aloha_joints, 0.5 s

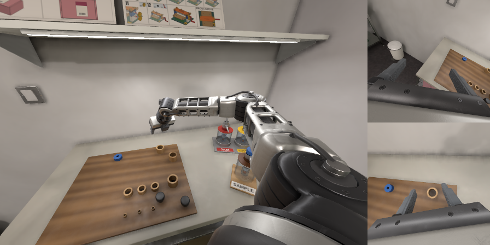R joints 90 65 -96 94 -118 59 55, 573 -391 1021, 57 -14 -81, -27 -96 -2, 63. L joints 128 81 -115 139 -122 57 59, 450 247 1169, 82 -17 -54, -20 -98 1, 110. Torso joints 469. Base. Head -48 29. Camera 101 -67 1370, 59 -65 -48, -74 -67 0
[2.229, 1.412, -1.999, 2.422, -2.136, 0.988, 1.027, 1.00, 1.572, 1.130, -1.679, 1.638, -2.063, 1.032, 0.953, 0.57, 0.469, 0.000, 0.000, 0.000, -0.834, 0.500]

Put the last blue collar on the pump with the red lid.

[2.231, 1.412, -1.997, 2.421, -2.132, 0.989, 1.025, 1.00, 1.516, 0.787, -1.710, 1.408, -2.137, 0.963, 1.038, 0.57, 0.468, 0.000, 0.000, 0.000, -0.833, 0.500]
